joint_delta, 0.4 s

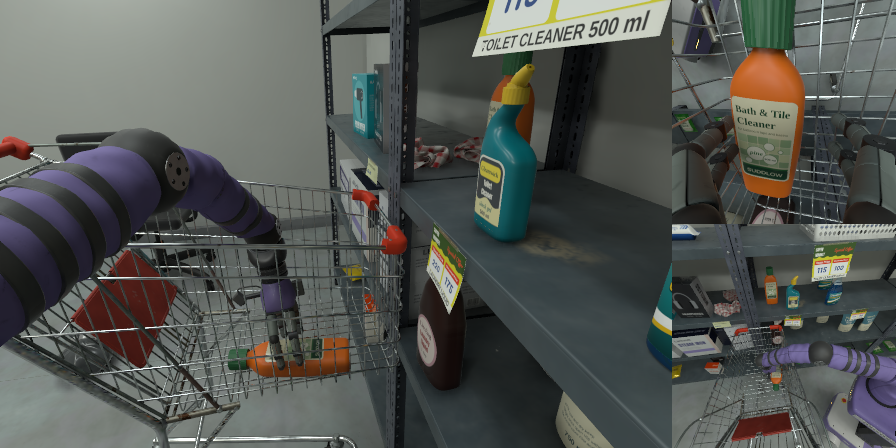R joints -26 74 -3 57 -9 57 -12, 630 206 664, -5 -23 -97, 73 66 -19, 108, tips 18 -63 147, 18 61 147, -18 61 147, -18 -63 146. Torso joints 485. Camera 187 -272 1204, 73 56 -39, 60 -80 -4

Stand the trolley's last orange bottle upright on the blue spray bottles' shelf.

R498534503424502540497499t501502500i500500500m500500500r500504501
